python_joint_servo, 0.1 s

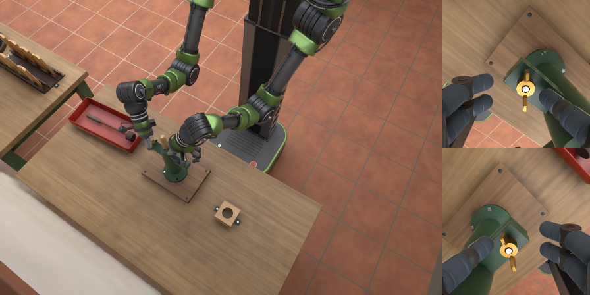R joints -3 27 103 -152 99 -35, 616 -149 1057, -1 -2 -100, -65 -76 2, 45, tips 0 -32 145, 12 31 146, -12 31 146. L joints -17 28 100 23 -95 151, 604 17 1057, -1 2 -100, 57 -82 -2, 45, tips 0 32 146, 12 -31 147, -12 -31 147. Torso joints 672. Base. Camera 930 396 2101, -37 -25 -89, -54 84 -1
right.servo_j([-0.045, 0.464, 1.797, -2.657, 1.736, -0.613])
right.gripper.move(0.045)
right.move_thumb(0.000, -0.032, 0.145)
right.move_index(0.012, 0.031, 0.146)
right.move_middle(-0.012, 0.031, 0.146)
left.servo_j([-0.301, 0.495, 1.742, 0.395, -1.658, 2.632])
left.gripper.move(0.045)
left.move_thumb(0.000, 0.032, 0.146)
left.move_index(0.012, -0.031, 0.147)
left.move_middle(-0.012, -0.031, 0.147)
torso.move(0.672)
base.move(0.000, 0.000, 0.000)

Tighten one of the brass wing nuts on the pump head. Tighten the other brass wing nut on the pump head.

right.servo_j([0.000, 0.453, 1.814, -2.618, 1.744, -0.636])
right.move_thumb(0.000, -0.031, 0.145)
left.servo_j([-0.292, 0.449, 1.820, 0.408, -1.677, 2.640])
left.gripper.move(0.046)
